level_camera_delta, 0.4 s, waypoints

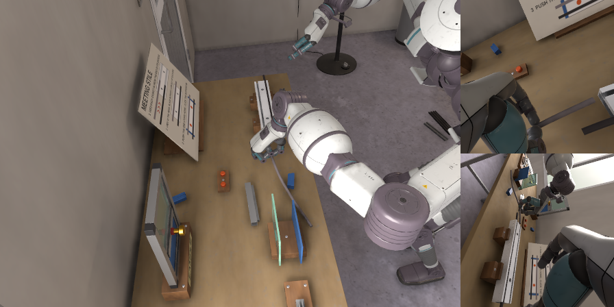R 169 822 1329, -69 71 11, -30 -16 -94, 47, tips 22 11 154, 22 104 155, 9 55 93. L 50 975 920, 26 96 12, 94 -28 21, 0, tips 25 -46 133, 27 -68 135, 9 -56 79. Base. Camera 1024, -7 71 70, 100 10 0

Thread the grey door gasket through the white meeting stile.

R500500500500500500501t500500500i500500500m500500500 L499499508t501489494i502510494m500501500 B500500500
